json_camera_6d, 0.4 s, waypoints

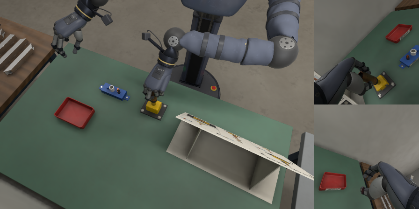R -314 -189 744, -28 61 75, -76 33 -55, 24, tips 15 27 124, 24 67 125, 6 66 125, -10 40 66, -22 39 60. L -15 -47 793, 0 45 89, 56 -74 38, 19, tips 16 -29 124, 25 -62 126, 7 -65 125, -10 -40 58, -21 -39 53. Camera 830, 0 -45 -89
{"right": {"position": [-0.314, -0.189, 0.744], "rotation": [0.585, 0.722, -0.369, -0.762, 0.334, -0.555], "gripper": 0.024, "thumb": [0.015, 0.027, 0.124], "index": [0.024, 0.067, 0.125], "middle": [0.006, 0.066, 0.125], "ring": [-0.010, 0.040, 0.066], "little": [-0.022, 0.039, 0.060]}, "left": {"position": [-0.015, -0.047, 0.793], "rotation": [-0.831, -0.498, 0.249, 0.557, -0.741, 0.376], "gripper": 0.019, "thumb": [0.016, -0.029, 0.124], "index": [0.025, -0.062, 0.126], "middle": [0.007, -0.065, 0.125], "ring": [-0.010, -0.040, 0.058], "little": [-0.021, -0.039, 0.053]}}

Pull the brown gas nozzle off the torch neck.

{"right": {"position": [-0.314, -0.189, 0.744], "rotation": [0.585, 0.722, -0.369, -0.762, 0.334, -0.555], "gripper": 0.024, "thumb": [0.015, 0.027, 0.124], "index": [0.024, 0.067, 0.125], "middle": [0.006, 0.067, 0.125], "ring": [-0.010, 0.041, 0.066], "little": [-0.021, 0.039, 0.059]}, "left": {"position": [-0.015, -0.051, 0.783], "rotation": [-0.830, -0.499, 0.249, 0.557, -0.740, 0.377], "gripper": 0.004, "thumb": [0.020, -0.062, 0.110], "index": [0.021, -0.044, 0.119], "middle": [0.006, -0.049, 0.118], "ring": [-0.011, -0.042, 0.056], "little": [-0.021, -0.040, 0.052]}}
